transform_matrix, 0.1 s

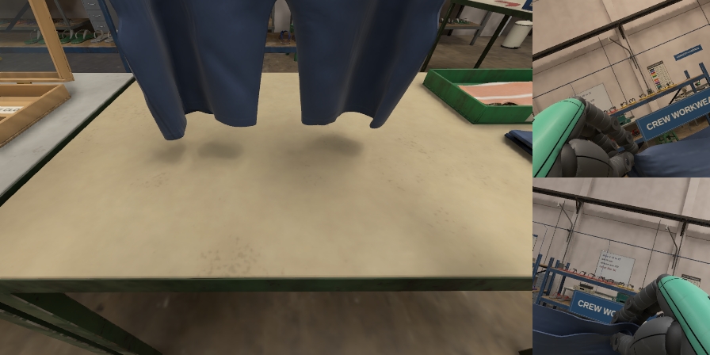R 635 -169 538, 64 52 -57, 66 0 75, 0, tips 14 45 123, 22 55 126, 4 55 126, -12 47 121, -27 49 110. L 630 160 540, 70 -34 -62, -66 1 -75, 0, tips 17 -46 122, 26 -56 126, 4 -52 125, -12 -48 122, -27 -50 109. Base. Head 0 24. Camera 240 0 304, 72 0 -69, 0 -100 0
right matrix: -0.393 0.664 0.637 0.635 0.853 0.004 0.522 -0.169 0.344 0.748 -0.568 0.538; gripper: 0.000; thumb: 0.014 0.045 0.123; index: 0.022 0.055 0.126; middle: 0.004 0.055 0.126; ring: -0.012 0.047 0.121; little: -0.027 0.049 0.110
left matrix: -0.265 -0.662 0.701 0.630 -0.939 0.011 -0.344 0.160 0.220 -0.749 -0.625 0.540; gripper: 0.000; thumb: 0.017 -0.046 0.122; index: 0.026 -0.056 0.126; middle: 0.004 -0.052 0.125; ring: -0.012 -0.048 0.122; little: -0.027 -0.050 0.109
base: 0.000 0.000 0.000
head: 0.000 0.420

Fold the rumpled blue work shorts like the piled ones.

right matrix: -0.393 0.663 0.637 0.635 0.853 0.004 0.522 -0.169 0.344 0.748 -0.567 0.538; thumb: 0.019 0.072 0.109; index: 0.019 0.036 0.118; middle: 0.005 0.043 0.120
left matrix: -0.265 -0.662 0.701 0.629 -0.939 0.011 -0.344 0.161 0.220 -0.749 -0.624 0.541; thumb: 0.019 -0.071 0.109; index: 0.020 -0.036 0.118; middle: 0.004 -0.045 0.121; little: -0.027 -0.049 0.109
